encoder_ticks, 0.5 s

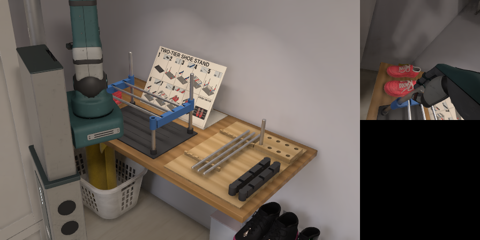R joints -71 -4 144 0 1, 173 380 275, 1 6 -100, 33 94 6, 7, tips 15 36 124, 24 58 125, 6 57 124. Torso joints 698. Base. Camera -290 -1240 929, 43 76 -48, 88 -48 2
1238,2000,3686,2048,2058,7,15,36,124,24,58,125,6,57,124,698,0,0,2048

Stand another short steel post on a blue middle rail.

1237,2001,3686,2047,2059,12,15,32,124,23,61,125,6,60,125,698,0,0,2048
